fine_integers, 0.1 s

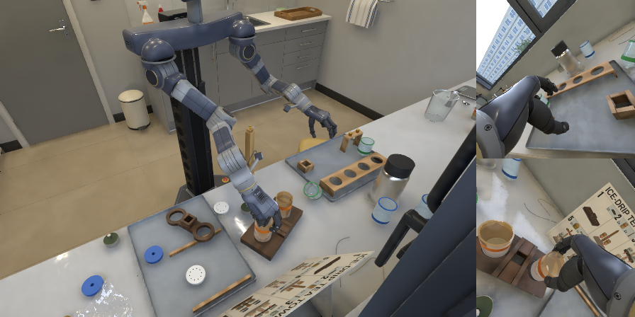R 692 -246 116, 0 0 -100, 98 21 0, 51, tips 15 12 124, 24 78 126, 6 78 125, -10 43 56, -22 41 51. L 542 281 121, 42 5 -91, -90 -11 -42, 72, tips 15 -3 124, 24 -90 125, 6 -90 125, -10 -40 66, -21 -39 60. Base. Camera 1023 -638 800, -58 50 -64, 66 75 -1
69178,-24609,11592,-19765,-24415,34,5069,1482,1249,12409,2376,7821,12559,596,7815,12542,-990,4340,5551,-2177,4140,5092,54168,28063,12086,-20857,18447,-4119,7195,1524,-334,12429,2386,-9010,12547,635,-9046,12536,-987,-4034,6600,-2102,-3888,5954,0,0,0

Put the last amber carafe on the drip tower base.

69184,-24567,11279,-19780,-24432,-47,3617,1578,3460,12028,2230,6681,12410,601,6694,12203,-1006,4281,5565,-2105,4099,5094,54155,28078,12089,-20854,18443,-4126,7185,1525,-318,12432,2384,-9028,12546,633,-9063,12537,-989,-4034,6573,-2073,-3892,5965,18,-14,1
